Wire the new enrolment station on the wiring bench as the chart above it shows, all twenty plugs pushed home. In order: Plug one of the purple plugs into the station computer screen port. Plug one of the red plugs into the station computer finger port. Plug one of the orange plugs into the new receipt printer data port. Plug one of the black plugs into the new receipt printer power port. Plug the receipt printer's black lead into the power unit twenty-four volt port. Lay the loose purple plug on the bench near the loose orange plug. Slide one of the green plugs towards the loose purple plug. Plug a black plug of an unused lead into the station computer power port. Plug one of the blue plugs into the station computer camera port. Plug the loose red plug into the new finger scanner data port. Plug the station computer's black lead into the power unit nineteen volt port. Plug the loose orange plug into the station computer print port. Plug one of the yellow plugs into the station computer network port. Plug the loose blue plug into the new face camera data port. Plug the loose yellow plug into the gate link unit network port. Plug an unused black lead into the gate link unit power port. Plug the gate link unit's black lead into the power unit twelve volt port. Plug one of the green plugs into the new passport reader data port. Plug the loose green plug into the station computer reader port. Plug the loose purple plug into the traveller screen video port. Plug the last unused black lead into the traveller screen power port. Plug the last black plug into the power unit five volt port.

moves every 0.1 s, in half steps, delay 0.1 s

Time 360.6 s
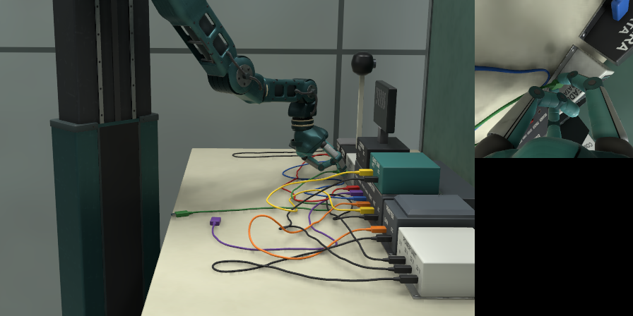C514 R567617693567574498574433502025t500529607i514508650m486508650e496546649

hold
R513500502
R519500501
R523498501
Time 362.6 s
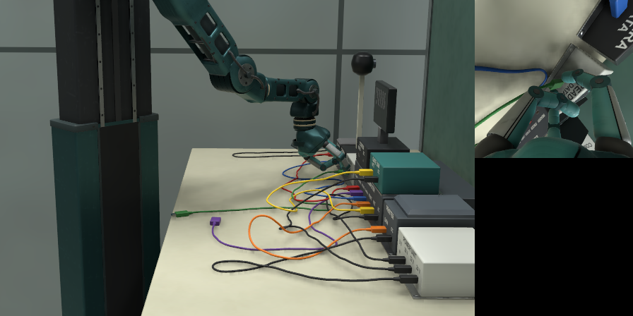C514 R569616693568574498574432501037t500530607i521512649m478513650e496546650

hold
Ri497498501
Rm502499501
hold
hold
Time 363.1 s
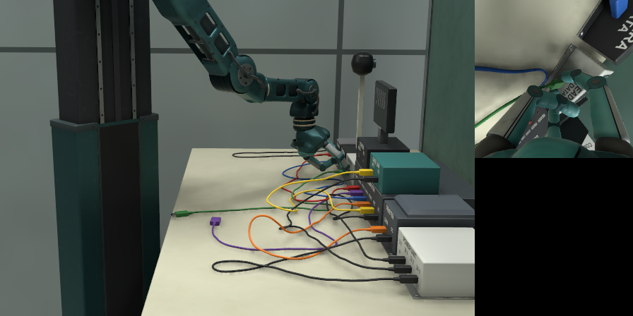C514 R568616693568574498574432501033t500530607i519511652m480511652e496546650

hold
hold
R496492499i500500501
R492482502
R490480500
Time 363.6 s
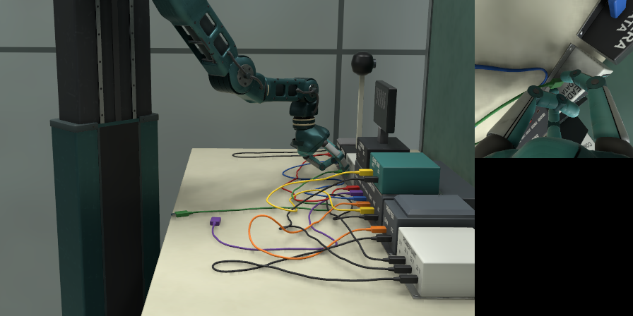C514 R568616693568574498574432501032t500530607i519511652m481511653e496546650

R490482500
R494490498
R497496501
hold
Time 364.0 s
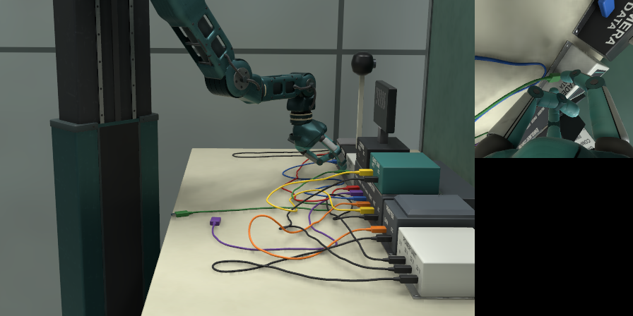C514 R566613693568574498574432501032t500530607i519511653m481511653e494548648

hold
R500494500e500494500
R500480500e500480500
R500464500e500466500
R500456500e500458500
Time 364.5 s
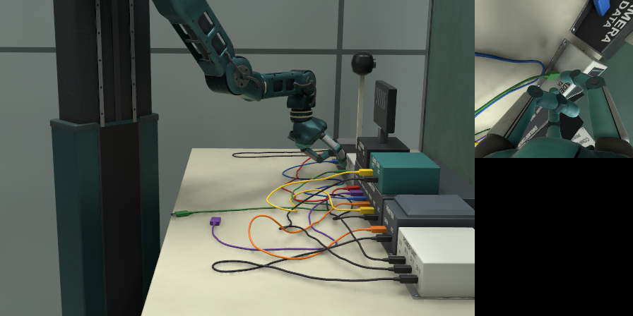C514 R566610693568574498574432501032t500530607i519511653m481511653e494547648

R500458500e500456500
R500470500e500466500
Re500482500
hold
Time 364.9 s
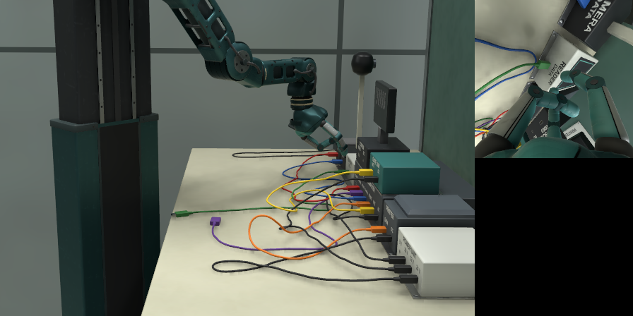C514 R566602693568574498574432501032t500530607i519511653m481511653e494538648

hold
hold
hold
B498500500
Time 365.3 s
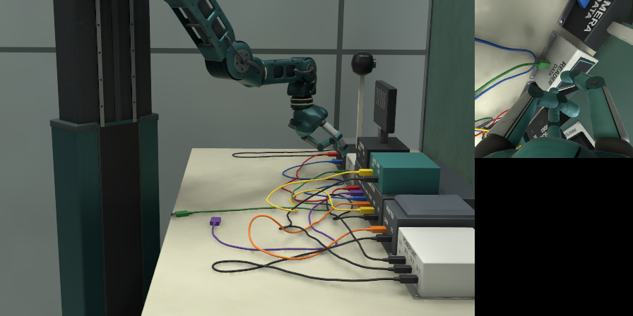C514 R566603693568574498574432501032t500529607i519511653m481511653e494538648

B489500500
B473500500
R496498502 B457500500
B447500500
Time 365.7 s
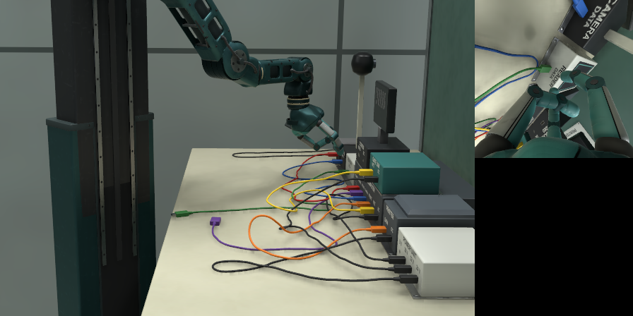C514 R563603697567574498574433501032t500530607i519511653m481511653e491538652

B443500499
B445500499
B453500499
B467500500
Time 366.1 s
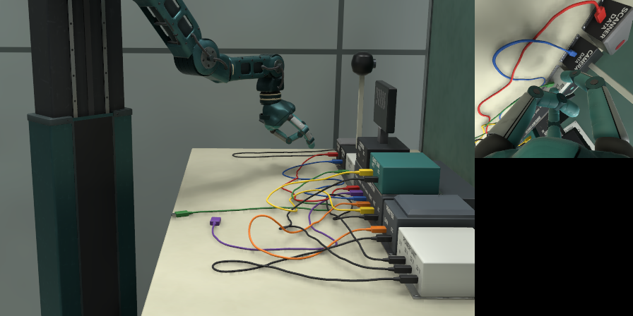C514 R545602714568573498573432502032t500529607i519511653m481511653e475538667

B484500500
hold
hold
hold
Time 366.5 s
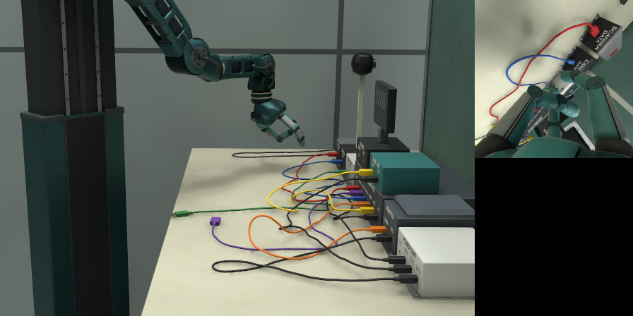C514 R541602718568573498574432501032t500530607i519511653m481511653e469538674

hold
hold
R483498493500510500500
R470496480500522500500
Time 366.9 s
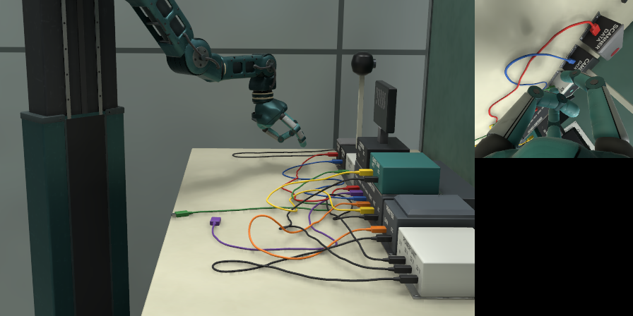C514 R541602718568574497574432501032t500530607i519511653m481511653e469538673

R456494465500538500500
R445494453500548500500
R435494446502558501500
R428494442502562501500
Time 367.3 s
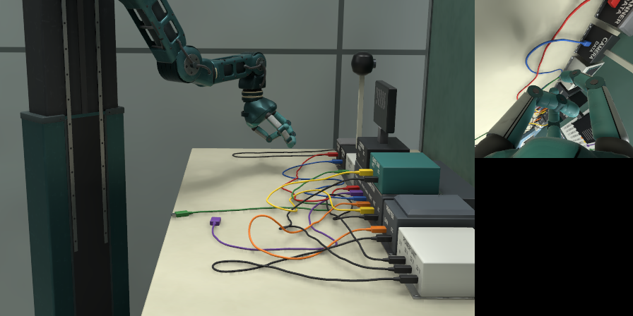C514 R532601709564574479571433481032t500530607i519511653m481511653e463542670

R431494438500566500500
R436498434500566500500
R442498432500566500500
R445500428502566501500
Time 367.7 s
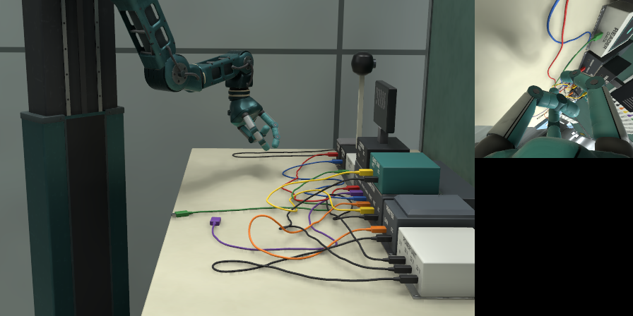C514 R517600696548574454555433450032t500530607i519511653m481511653e456547665

R449502426502566501500
R451502426500566500500
R455502424500566500500
R456502422500566500500
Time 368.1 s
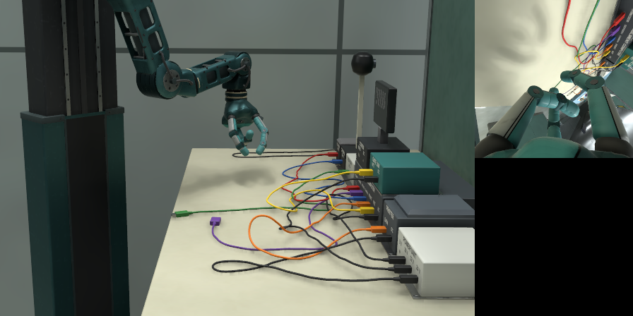C514 R506600680522575438527434430032t500529607i519511653m481511653e452551658

R456504419500566500500
R457504417500566500500
R456504415501566498500
R456504412500564500500
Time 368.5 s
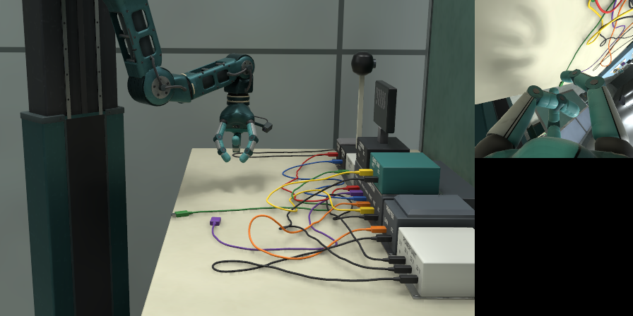C514 R497601664492576435492435425032t500530607i519511653m481511653e448553650

R454506408498564499500
R452510404498564499500
R448516399498564499500
R446522398498562499500
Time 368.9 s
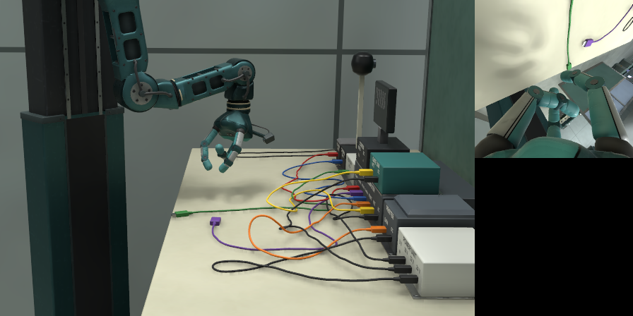C514 R486603645464576446459435436032t500529607i519511653m481511653e440555641

R449526405498558499500
R455528414499550497500
R462526428499540497500
R468524440498532499500
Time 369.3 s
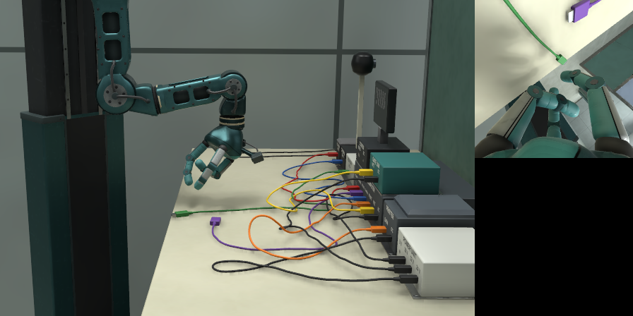C514 R475608627447577464437436457032t500530607i519511653m481511653e430556636

R478518454497522501500
R486514467498516499500
R492506483
hold
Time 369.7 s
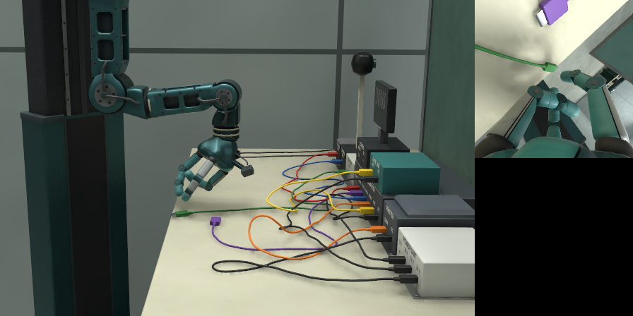C514 R471612618442577473430436468032t500530607i519511653m481511653e427556637

R500500500
hold
R500502500
R502514497500504500500
